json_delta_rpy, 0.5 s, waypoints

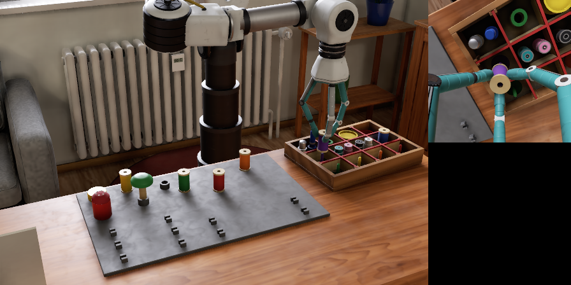R 517 -17 939, 0 0 -100, 87 50 0, 22, tips 0 -16 199, 15 9 199, -16 9 199. Base. Camera 1405 -830 1534, -77 44 -46, 50 87 -1

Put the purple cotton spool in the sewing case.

{"arm": {"position": {"x": -0.4, "y": 0.9, "z": -39.4}, "rotation": {"roll": -0.5, "pitch": -1.1, "yaw": 0.0}, "grip": 0.04, "thumb": {"thumb_x": 0.0, "thumb_y": 12.9, "thumb_z": -4.1}, "index": {"index_x": -17.6, "index_y": -10.5, "index_z": -7.1}, "middle": {"middle_x": 18.0, "middle_y": -10.0, "middle_z": -7.0}}}
